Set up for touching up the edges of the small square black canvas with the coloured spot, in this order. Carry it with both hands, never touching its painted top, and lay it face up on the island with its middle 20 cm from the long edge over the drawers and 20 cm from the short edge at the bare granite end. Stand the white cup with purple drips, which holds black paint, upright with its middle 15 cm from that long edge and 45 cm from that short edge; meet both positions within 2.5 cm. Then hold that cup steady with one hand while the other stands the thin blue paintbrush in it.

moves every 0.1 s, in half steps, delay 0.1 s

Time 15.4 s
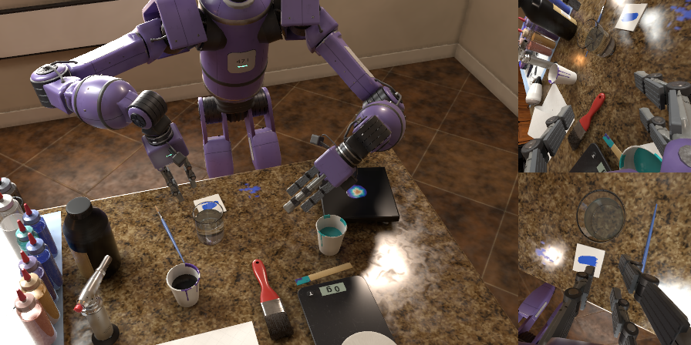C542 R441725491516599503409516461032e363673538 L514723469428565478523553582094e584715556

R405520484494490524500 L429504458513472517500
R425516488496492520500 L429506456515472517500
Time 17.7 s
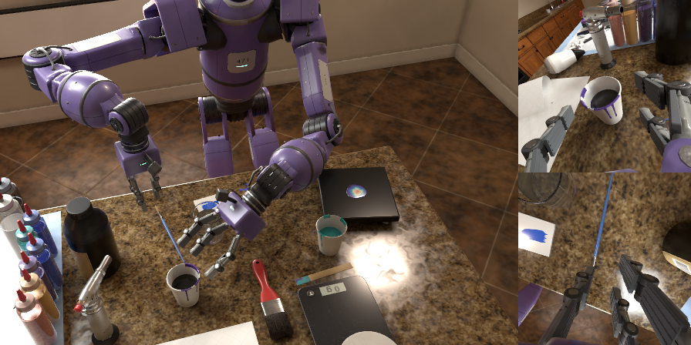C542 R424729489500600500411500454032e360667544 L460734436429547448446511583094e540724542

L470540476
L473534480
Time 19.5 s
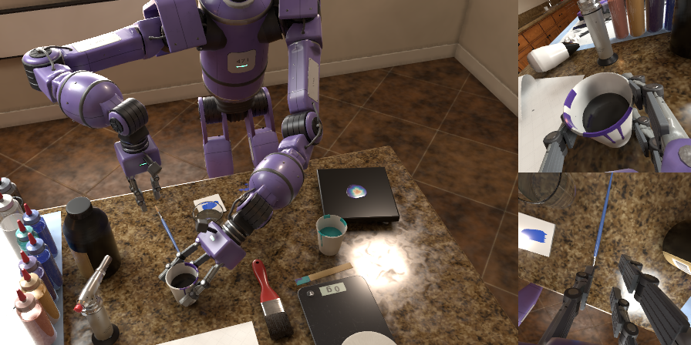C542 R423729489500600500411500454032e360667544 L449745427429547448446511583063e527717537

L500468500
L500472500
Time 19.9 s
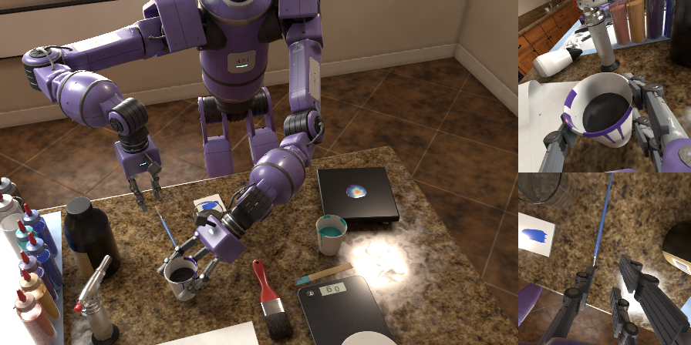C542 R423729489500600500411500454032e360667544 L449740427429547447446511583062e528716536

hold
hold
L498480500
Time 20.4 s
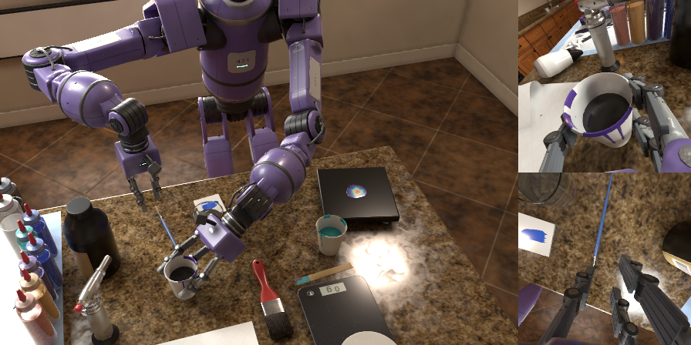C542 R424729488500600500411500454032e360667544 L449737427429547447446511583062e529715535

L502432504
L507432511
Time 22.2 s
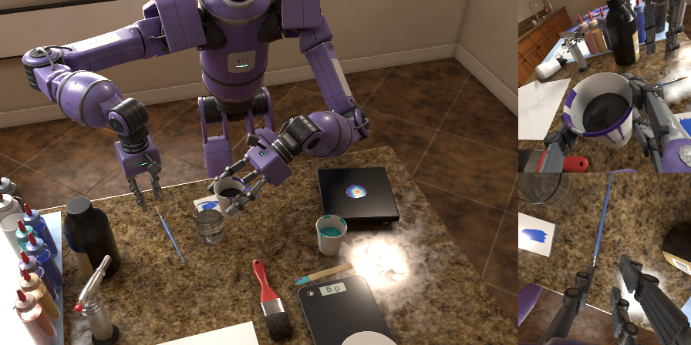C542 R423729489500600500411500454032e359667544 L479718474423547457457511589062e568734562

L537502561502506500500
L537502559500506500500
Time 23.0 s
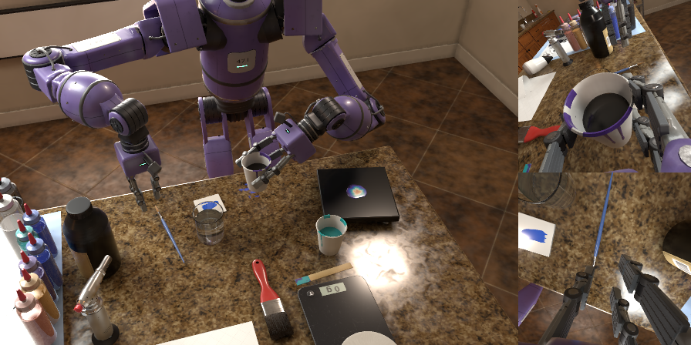C542 R424729489500600500411500454032e359667544 L494721498420547462463511592062e582738582

L516530525
L513536519500502500500e499516538
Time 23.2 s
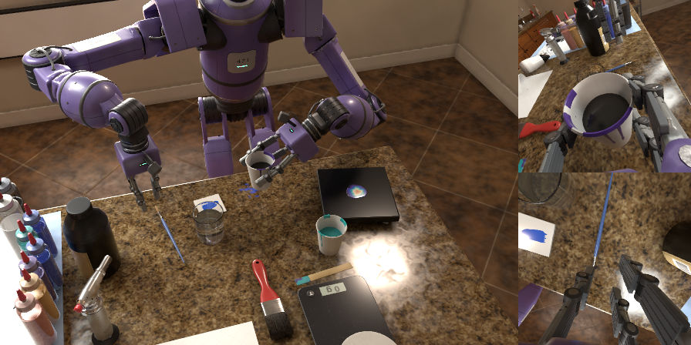C542 R423729489500600500411500454032e359667544 L496724501419547464464510593062e583739587

L509540513
L504544506
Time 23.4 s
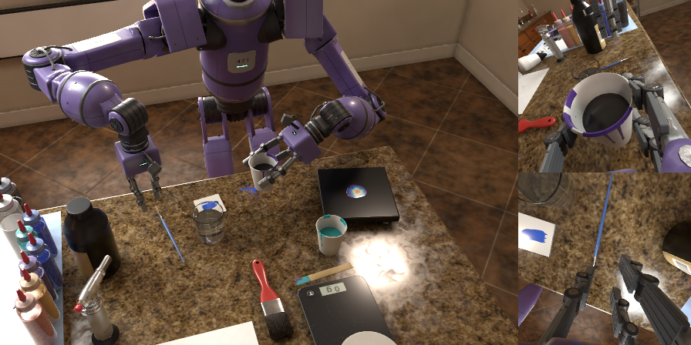C542 R424729489500600500411500454032e360667544 L497728503419546464465511593062e583741591

L500544502
L500544500
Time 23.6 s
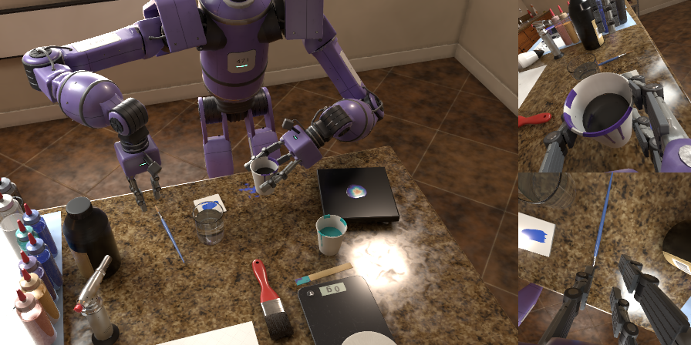C542 R424729489500600500411500454032e360667544 L497733504419547464465511593062e582743593

L502544500
L500540502
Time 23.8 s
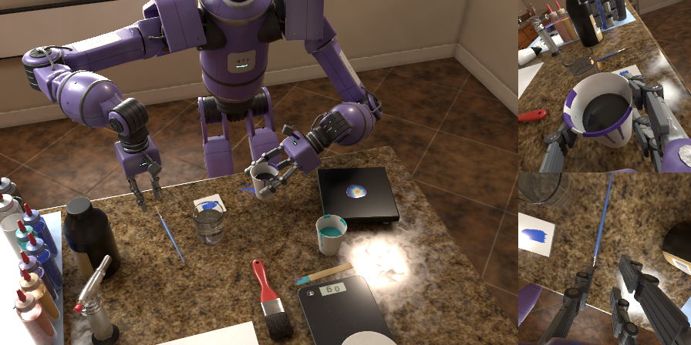C542 R424729489500600500411500454032e360667544 L498738504419547464465511593062e581744596

L500534500
L500526500
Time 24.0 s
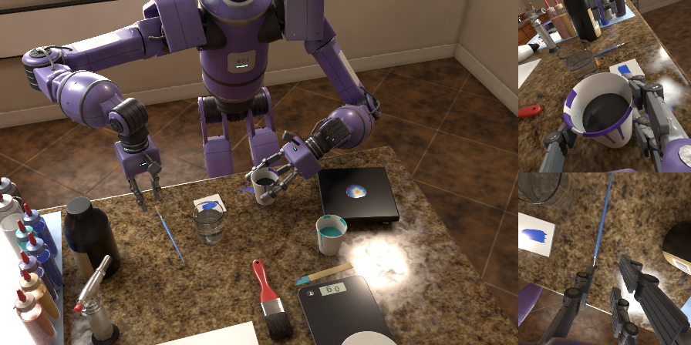C542 R424729489500600500411500454032e360667544 L497743504419547464465511593062e581745597

L500518500500500500529
L500508500
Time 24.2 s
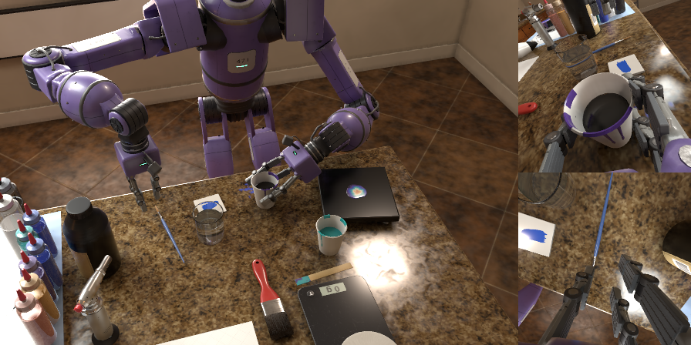C542 R424729489500600500411500454032e360667544 L497745504419547464465511593062e580745598

L500502500
hold
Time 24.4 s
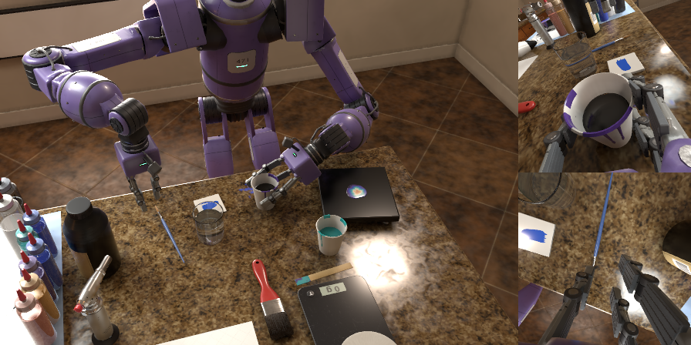C542 R424729489500600500411500454032e360667544 L497746504419546464465511593065e580745598

hold
hold
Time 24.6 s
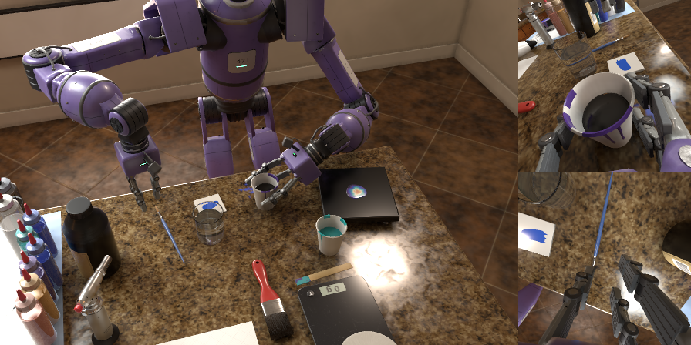C542 R423729489500600500411500454032e360667544 L497746504419546464465511593088e580745598

hold
hold
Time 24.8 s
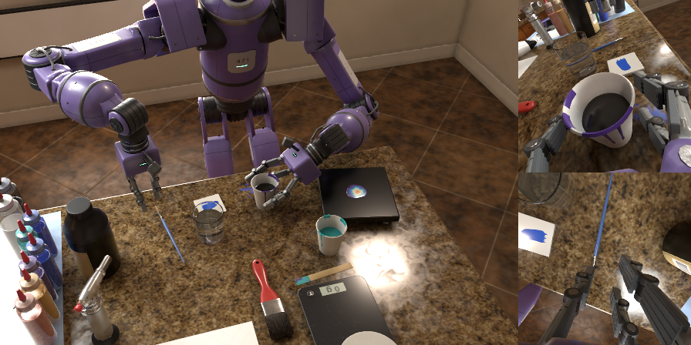C542 R424729489500600500411500454032e360667544 L497746504419547464465511593092e580745598

R509504489
R520510475
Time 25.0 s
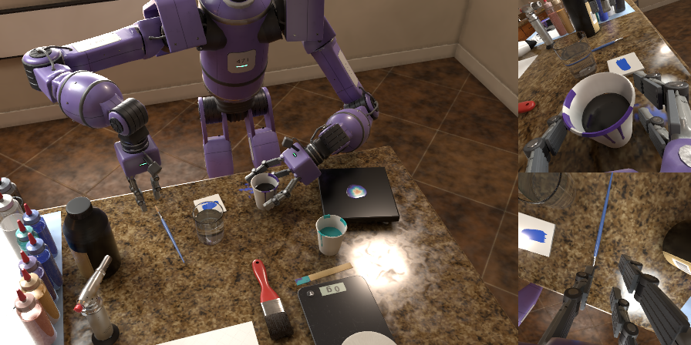C542 R424729488500600500411500454032e360668543 L497746504419547464465511593092e580745598

R533518462
R540522453
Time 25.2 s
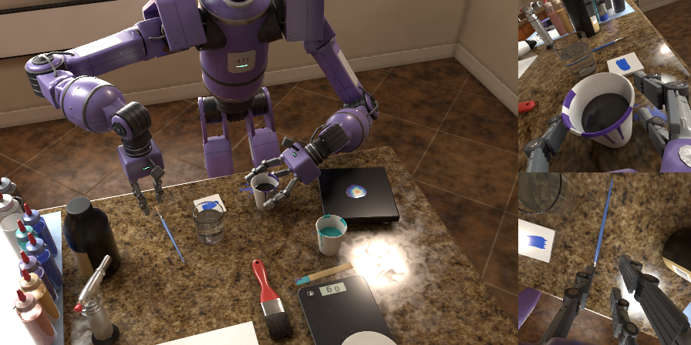C542 R427731484500600500411500454032e363673538 L497746504419547464465511593092e580745598

R544522447
R542522449
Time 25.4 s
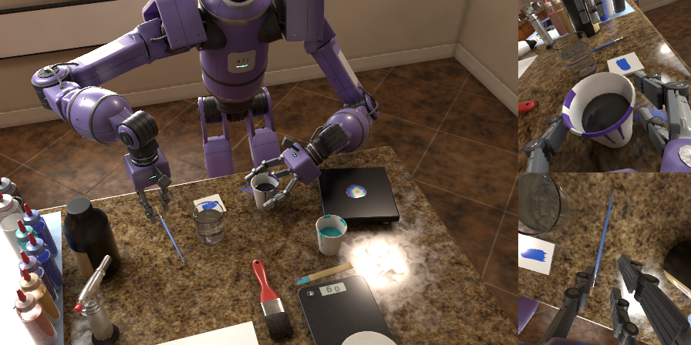C542 R432734478500600500411500454032e368679533 L497746504419547464465511593092e580745598

R533518458
R524512472
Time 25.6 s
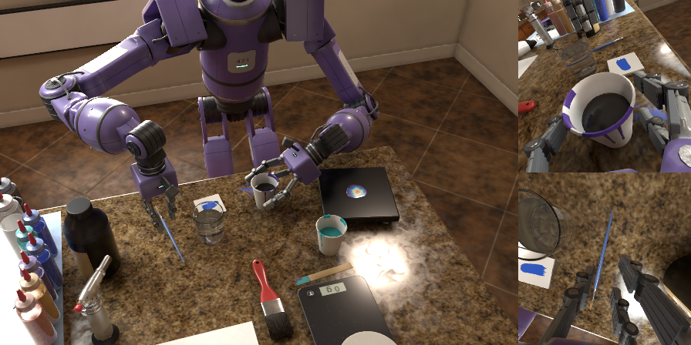C542 R436736473500600501411500454032e373682528 L497746504419547464465511593092e580745598

R513504487
R502502496
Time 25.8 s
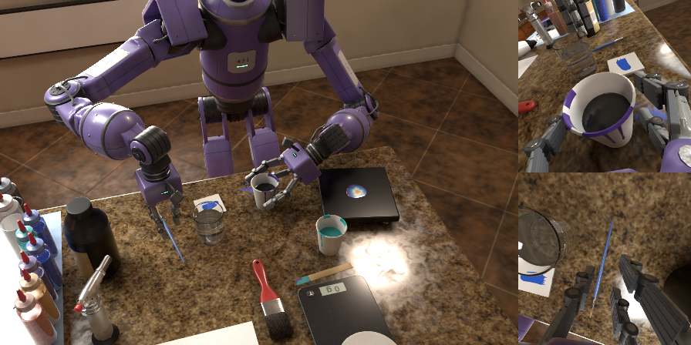C542 R438737471500600500411500454032e375683527 L497746504419547464465511593092e580745598

hold
hold
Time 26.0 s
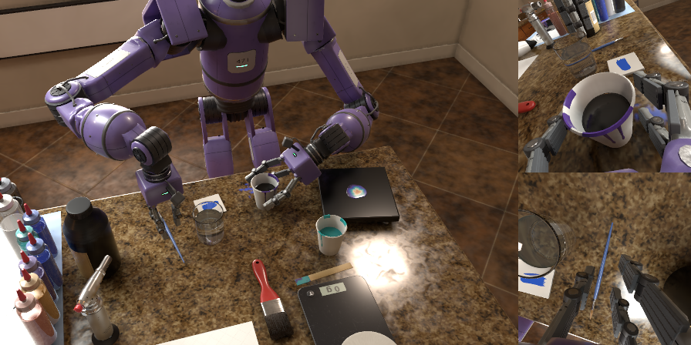C542 R438737471500600500411500454032e375683527 L497746504419547464465511593092e580745598

R504518500
R506538500500502500500
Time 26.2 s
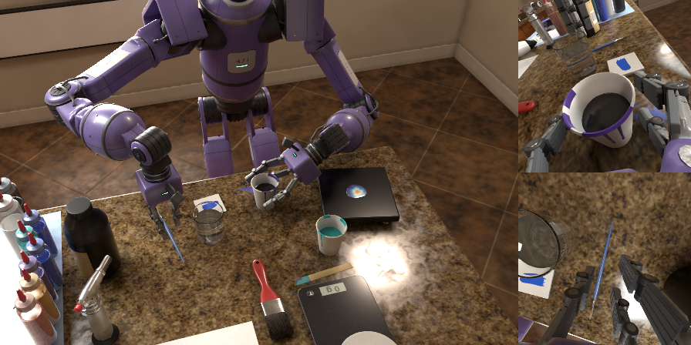C542 R438738471500600500411500454032e375684527 L497746504419547464465511593092e580745598

R508552501
R508554501 L500500500
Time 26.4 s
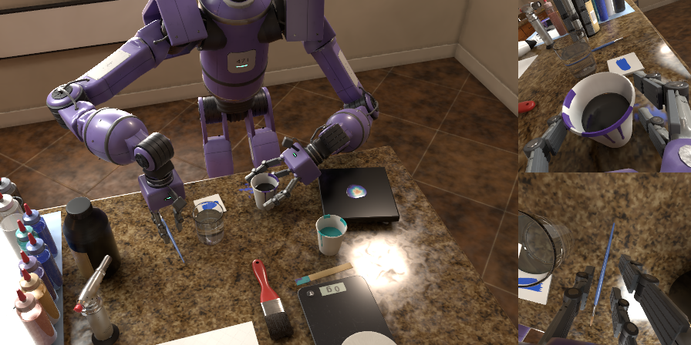C542 R439745471500600500411500455032e376687527 L497746504419547464465511593092e580745598

R506544500
R504528500
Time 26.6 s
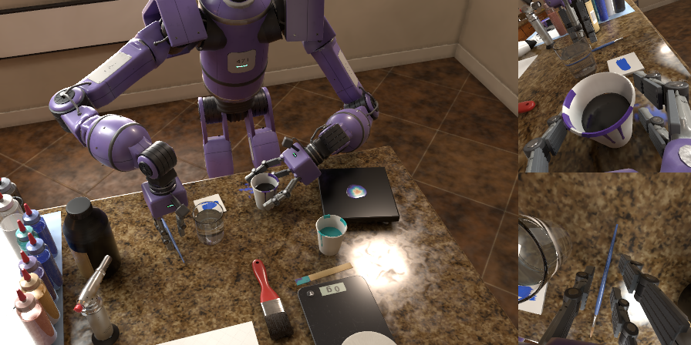C542 R440749471500600500411500455032e376689527 L497746504419547464465511593092e580745598

R500522500
R500520500
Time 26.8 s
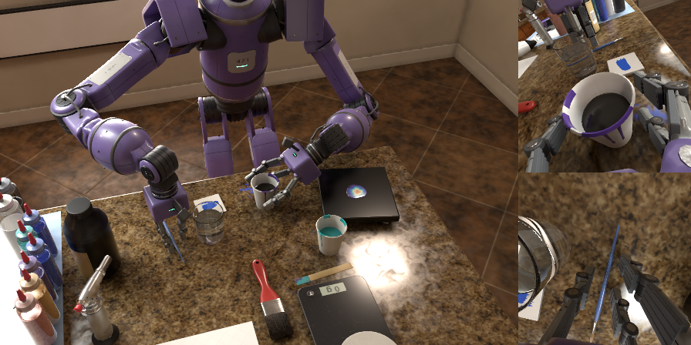C542 R440751471500600500411500455032e376690527 L497746504419547464465511593092e580745598

R500512500
hold
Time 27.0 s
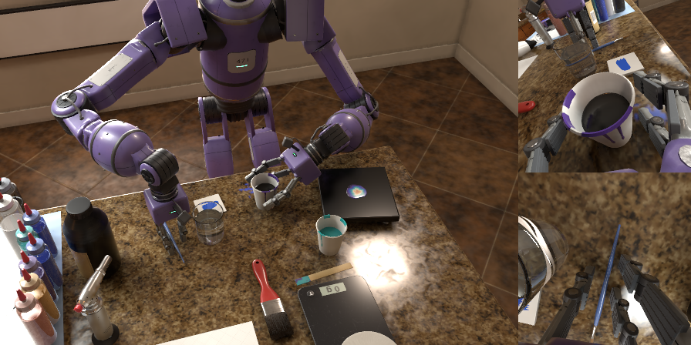C542 R440752471500600500411500455032e376691527 L497746504419547464465511593092e580745598

hold
R500504500500500500490
R500504500500500500490
R500504500500500500490
hold
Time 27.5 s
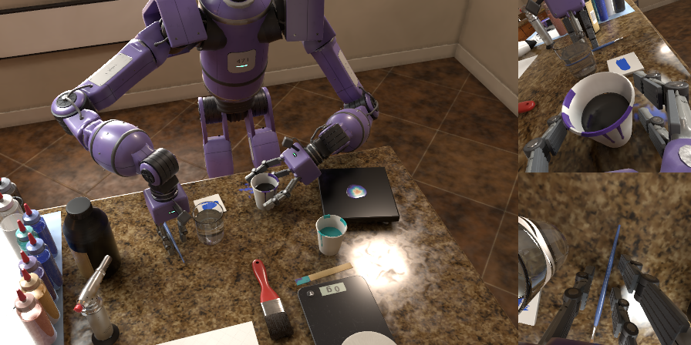C542 R440752471500600500411500455032e376691527 L498746504419547464465511593092e580745598

hold
hold
hold
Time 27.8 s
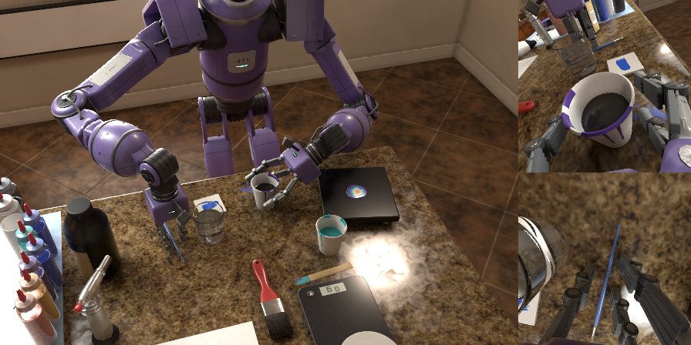C542 R440752471500600500411500455028e376691527 L497746504419547464465511593092e580745598

R500504500500500500472
hold
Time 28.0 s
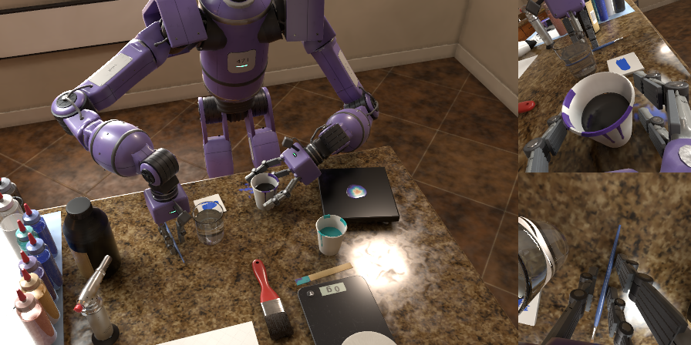C542 R440753471500600500411500455014e376691527 L497746504419547464465511593092e580745598

hold
hold
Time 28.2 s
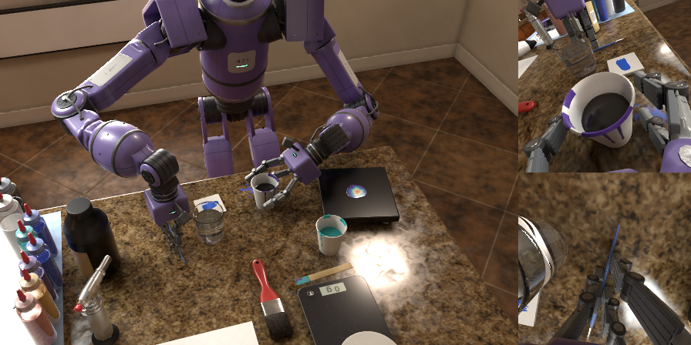C542 R440753471500600500411500455006e376691527 L497746504419547464465511593092e580745598

hold
R500492500
R500480500
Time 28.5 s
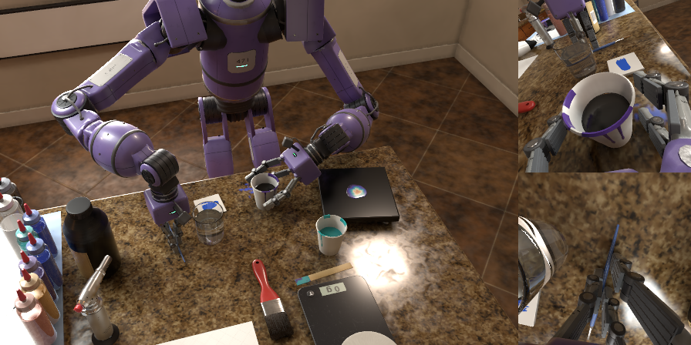C542 R440753471500600500411500455006e376691527 L497746504419547464465511593092e580745598

R500466500
R500456500
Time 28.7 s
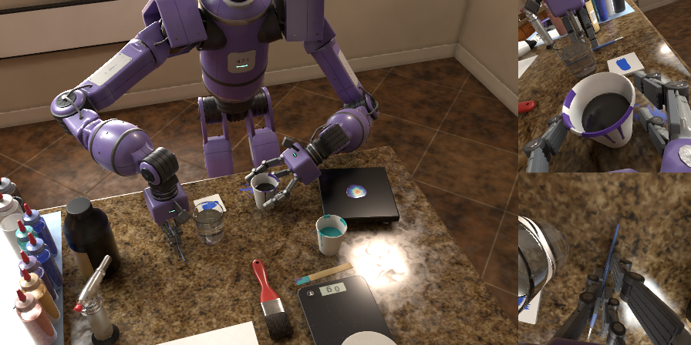C542 R440750471500600500411500455006e376689527 L497746504419547464465511593092e580745598

R500454500
R500462500
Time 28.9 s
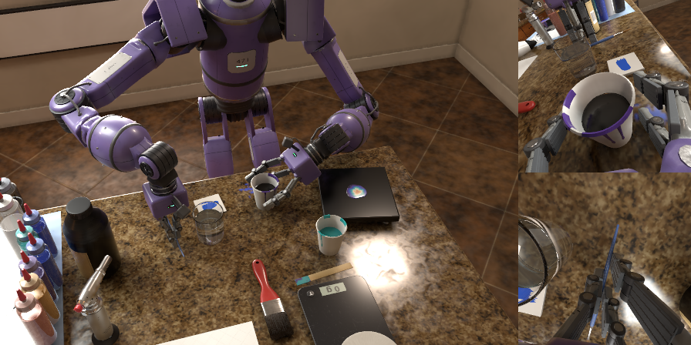C542 R440745471500600499411500455006e376687527 L497746504419547464465511593092e580745598

R500476500
R500490500
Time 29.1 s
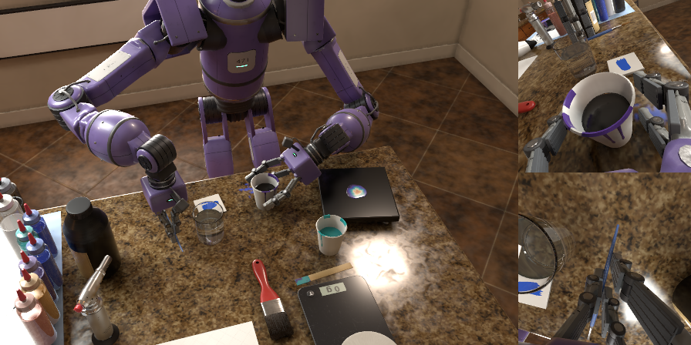C542 R440741471500600500411500455006e376685526 L497746504419547464465511593092e580745598

hold
hold
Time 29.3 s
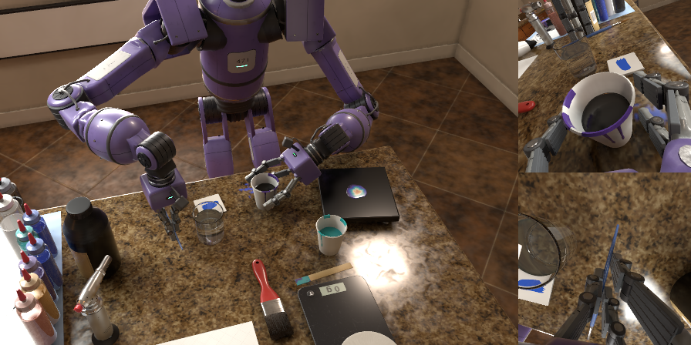C542 R440740471500600500411500455006e376685526 L497746504419547464465511593092e580745598

R508480501498498498500 L504496504500500500503
R516458503496496494500 L507492509
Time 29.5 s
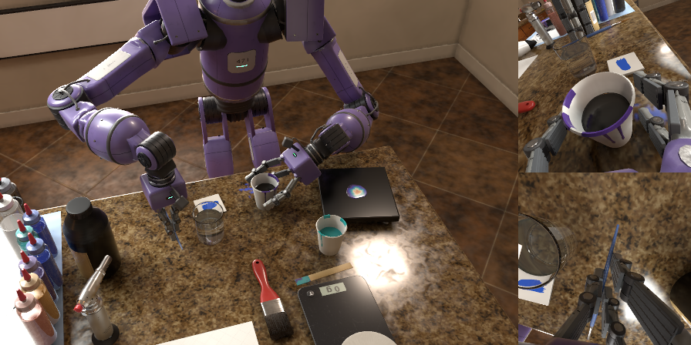C542 R440740471500600500411500455006e376685526 L498746504419547464465511593092e581745598

R523432508493496487500 L508492507
R529416510491494483500
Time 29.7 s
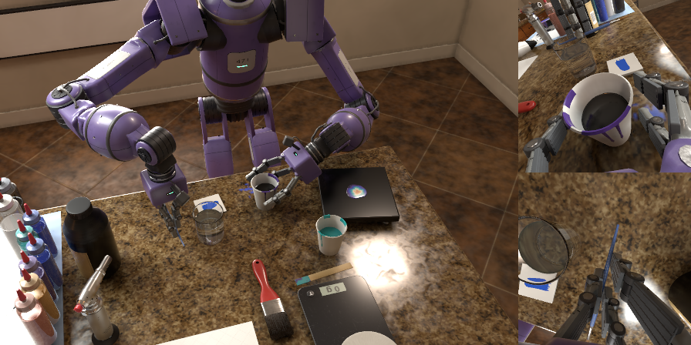C542 R442734472504600498412502453006e375682527 L498745505419547464465511593092e581745599

R535404511491492481500
R539404513490492479500
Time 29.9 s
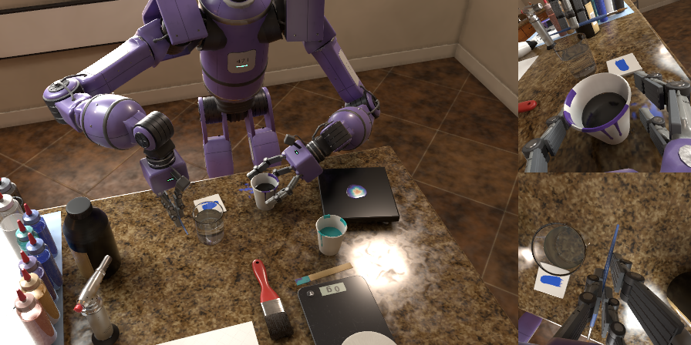C542 R446724473510599494413506451006e373679527 L499745505419547464465511593095e582745599

R545404514488492477500
R549406516486490475500
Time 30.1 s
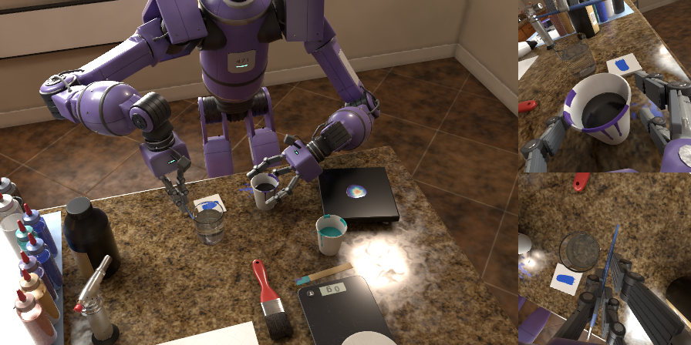C542 R450713475518598490415510448006e372675528 L499745505419547464465511593095e581745599

R553412516486488473500
R557418517484488471500
